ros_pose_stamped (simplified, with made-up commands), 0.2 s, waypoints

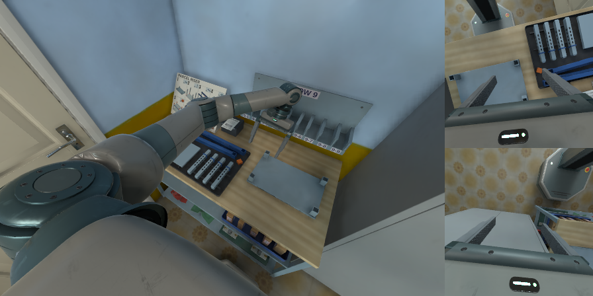R 360 -495 1041, 0 0 -100, 0 100 0, 128. L 650 173 994, -31 8 -95, 9 99 5, 128. Base. Head 34 49. Camera 120 42 1576, 54 37 -75, 56 -83 0
right_pose: {position: {x: 0.3604, y: -0.4953, z: 1.0410}, orientation: {x: 0.000, y: -1.000, z: -0.002, w: 0.001}}
right_gripper: {position: 0.1280}
left_pose: {position: {x: 0.6496, y: 0.1732, z: 0.9943}, orientation: {x: -0.041, y: -0.986, z: -0.032, w: 0.161}}
left_gripper: {position: 0.1280}
base: {forward: 0.0000, left: 0.0000, turn_left: 0.000}
head: {pan: 0.600, tilt: 0.850}

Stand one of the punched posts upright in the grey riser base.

right_pose: {position: {x: 0.3604, y: -0.4953, z: 1.0412}, orientation: {x: 0.000, y: -1.000, z: -0.001, w: 0.000}}
left_pose: {position: {x: 0.5960, y: 0.2398, z: 0.9658}, orientation: {x: -0.029, y: -0.970, z: -0.023, w: 0.242}}
head: {pan: 0.598, tilt: 0.850}
